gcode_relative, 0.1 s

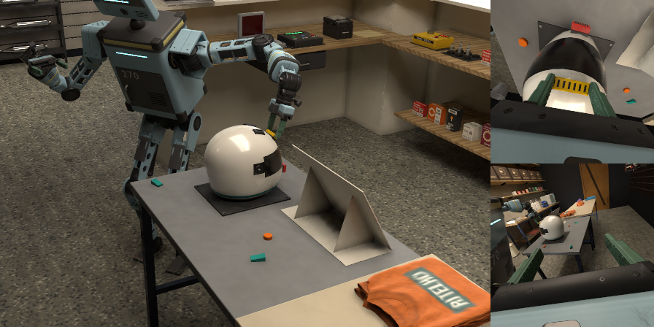R 365 -271 382, 31 95 -7, 95 -31 -2, 110. L 243 749 239, 26 -19 -95, 57 82 0, 61. Base. Camera 2268 1699 1139, -80 -43 -42, -47 88 0

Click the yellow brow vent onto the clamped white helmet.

T2 G91 G1 X-1.6 Y1.4 Z2.0 A0.0 B0.0 C0.0 S47.1
